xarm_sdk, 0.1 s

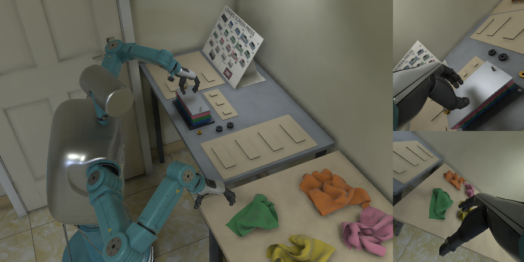R 474 -370 194, 0 0 -100, 100 0 0, 96, tips 15 -12 123, 21 106 124, 4 106 125. L 521 342 136, 0 1 -100, -98 -18 0, 35, tips 15 -22 124, 24 -72 125, 7 -72 125. Base. Camera 273 -1202 1318, 13 72 -68, 98 -20 -2
right.set_servo_cartesian([473.6, -370.3, 193.5, -180.0, 0.0, 90.0])
right.set_gripper_position(850)
right.move_thumb(15.0, -12.0, 123.1)
right.move_index(21.2, 105.6, 124.3)
right.move_middle(4.0, 106.3, 125.3)
left.set_servo_cartesian([521.3, 342.1, 136.2, -179.8, 0.3, -79.5])
left.set_gripper_position(311)
left.move_thumb(14.9, -21.8, 124.4)
left.move_index(24.0, -72.0, 125.4)
left.move_middle(6.8, -71.9, 125.1)
base.move(0.0, 0.0, 0.0)

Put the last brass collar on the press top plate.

right.set_servo_cartesian([474.0, -370.3, 194.0, -180.0, 0.0, 90.0])
left.set_servo_cartesian([526.4, 288.3, 136.7, -179.8, 0.1, -79.6])
left.set_gripper_position(314)
left.move_thumb(15.0, -21.5, 124.4)
left.move_index(23.9, -72.0, 125.4)
left.move_middle(6.9, -72.0, 125.0)
base.move(0.1, 0.1, 0.0)
